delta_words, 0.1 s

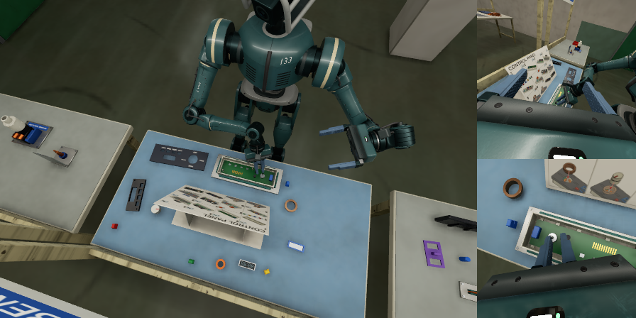R 76 975 359, 12 85 -52, -97 -1 -24, 17. L 265 635 302, -97 23 -8, -7 3 100, 110. Base. Camera 1873, -2 92 39, 100 2 0

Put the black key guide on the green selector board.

R left 47 up 9 away 8 tipaway 1 cw 1 L left 1 B500500500
